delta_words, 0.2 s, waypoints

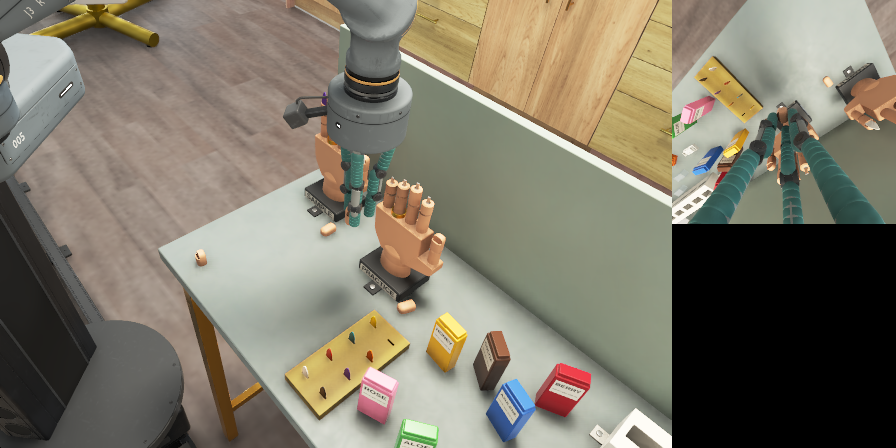R 54 506 532, 0 100 0, -68 0 73, 19. Base. Camera 682, 3 71 70, 100 -4 0

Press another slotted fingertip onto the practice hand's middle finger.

R right 19 up 35 away 2 cw 13 close 11 B500500500
